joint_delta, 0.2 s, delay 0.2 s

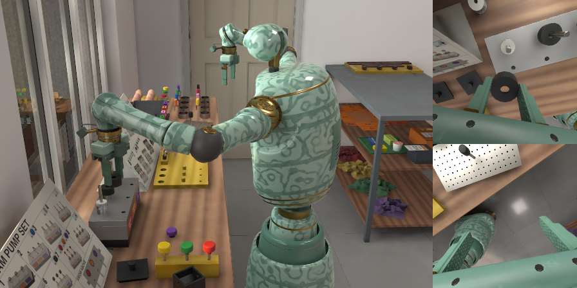R joints 133 80 -96 110 161 -144 89, 404 -428 253, 0 0 -100, 0 -100 0, 110. L joints 123 82 -97 86 -137 133 -54, 436 559 201, -1 0 -100, -15 -99 0, 41. Torso joints 251. Base. Camera -251 1640 807, 30 -88 -37, -95 -33 0

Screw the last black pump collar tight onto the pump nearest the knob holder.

R501501500500501499501500 L495405471381547444678490 B500500500
